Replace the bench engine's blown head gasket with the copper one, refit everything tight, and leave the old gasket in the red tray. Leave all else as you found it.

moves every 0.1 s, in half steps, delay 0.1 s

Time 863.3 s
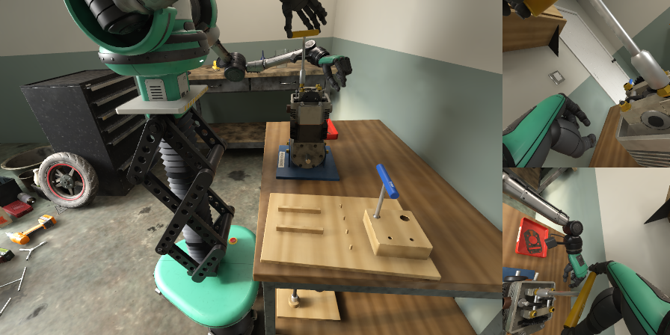C531 R541509464531590469570501571096t524488621i522616620m504616625r484630611l467615594e508462375 L577551465526580446470560574006t515468624i515438625m506456574r490460566l478461560e481541533

R500504500
R500504500
hold
hold
R500498500
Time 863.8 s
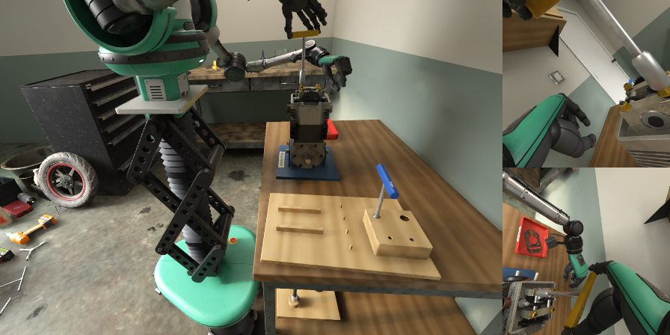C531 R541510464532590469570500571096t523487621i522616620m504616625r484630611l467615594e508463375 L577551465526580446470560574006t515468624i515438625m506456574r490460566l478461560e481541533

R500494500
R500492500
hold
R500498500
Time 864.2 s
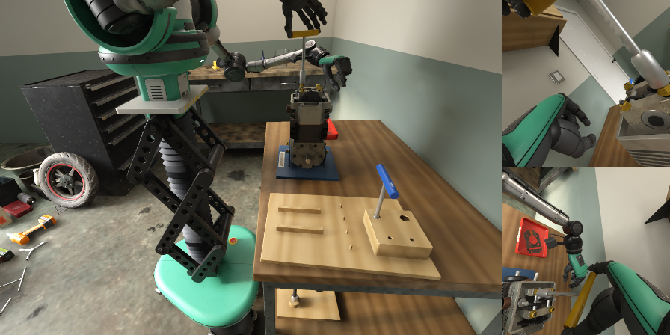C531 R541509464531590469570501571096t524487621i522616620m504616625r484630611l467615594e508462375 L577551465526580446470560574006t515468624i515438625m506456574r490460566l478461560e481541533

hold
R500502500
R500504500
hold
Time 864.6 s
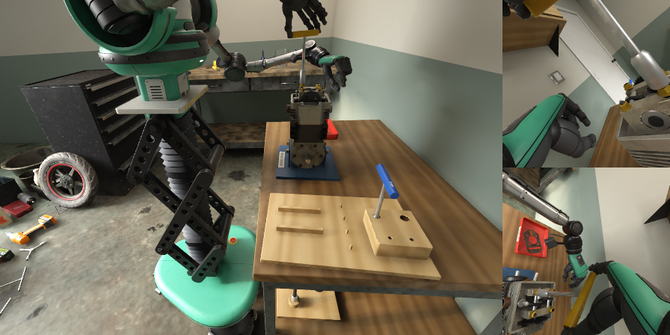C531 R541509464531590469570500571096t524487621i522616620m504616625r484630611l467615594e508463375 L577551465526580446470560574006t515468624i515438625m506456574r490460566l478461560e481541533

R498504500
hold
hold
hold
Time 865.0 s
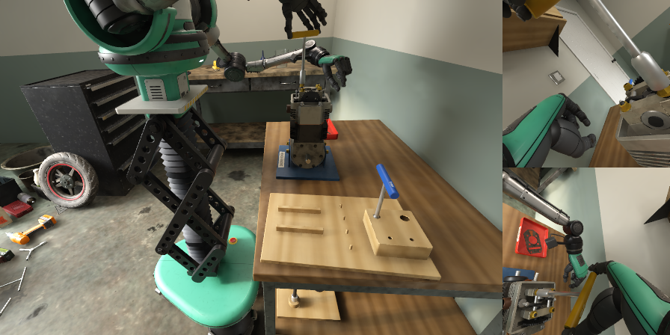C531 R541510464532590469570500571096t523487621i522616620m504616625r484630611l467615594e508463375 L577551465526580446470560574006t515468624i515438625m506456574r490460566l478461560e481541533

R500498500
R500494500
R500492500
hold
R500498500
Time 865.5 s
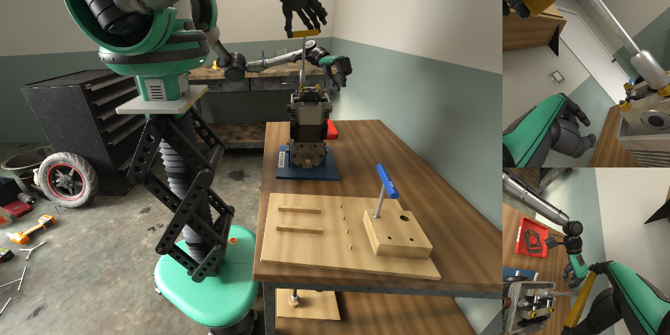C531 R541509464531590469570501571096t524487621i522616620m504616625r484630611l467615594e508463375 L577551465526580446470560574006t515468624i515438625m506456574r490460566l478461560e481541533

hold
R498502500
R498504500
hold
